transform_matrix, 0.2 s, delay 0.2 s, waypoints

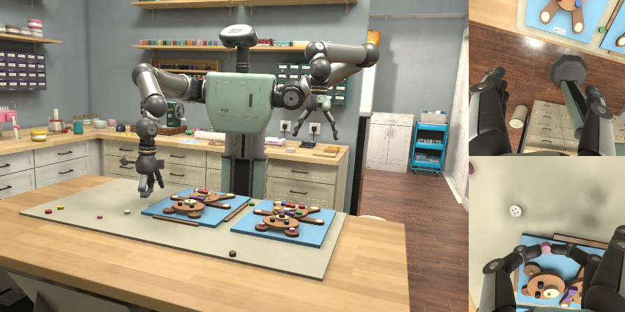R 658 -192 917, 0 0 -100, -99 -11 0, 11, tips 0 -16 128, 23 103 129, 0 12 130, -23 103 129. L 373 351 1133, 0 0 -100, 0 -100 0, 126, tips 0 76 145, 23 -74 147, 0 -74 147, -23 -74 147. Base. Camera 1864 350 1324, -96 -20 -19, -21 98 4
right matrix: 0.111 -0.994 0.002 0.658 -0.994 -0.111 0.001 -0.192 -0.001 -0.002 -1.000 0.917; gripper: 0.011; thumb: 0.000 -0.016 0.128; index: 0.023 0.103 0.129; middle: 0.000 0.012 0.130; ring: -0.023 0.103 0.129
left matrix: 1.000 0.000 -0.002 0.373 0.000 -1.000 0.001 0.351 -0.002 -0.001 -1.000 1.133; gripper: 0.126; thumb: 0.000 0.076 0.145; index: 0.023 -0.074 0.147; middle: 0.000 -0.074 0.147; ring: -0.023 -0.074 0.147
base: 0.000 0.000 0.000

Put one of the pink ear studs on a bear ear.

right matrix: 0.555 -0.832 0.000 0.687 -0.832 -0.555 -0.001 -0.111 0.001 0.000 -1.000 0.911; gripper: 0.000; thumb: 0.000 -0.008 0.124; middle: 0.000 -0.002 0.122
left matrix: 1.000 0.000 -0.001 0.373 0.000 -1.000 0.001 0.352 -0.001 -0.001 -1.000 1.133
base: -0.001 0.000 -0.001
